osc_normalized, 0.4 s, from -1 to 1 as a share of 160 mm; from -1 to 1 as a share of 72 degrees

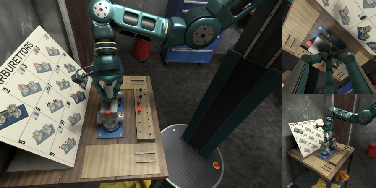R 466 -273 137, 2 -1 -100, -50 -87 0, 9, tips 0 -13 152, 11 6 153, -11 6 152. Base. Camera 657 40 520, -52 -46 -72, -72 69 8

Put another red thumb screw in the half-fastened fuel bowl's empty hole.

[-0.005, 0.000, -0.008, 0.002, 0.007, -0.568, 1.00, 0.000, 0.000, 0.000, 0.000, 0.000, 0.000, 0.000, 0.000, 0.000, 0.000, 0.000, 0.000]
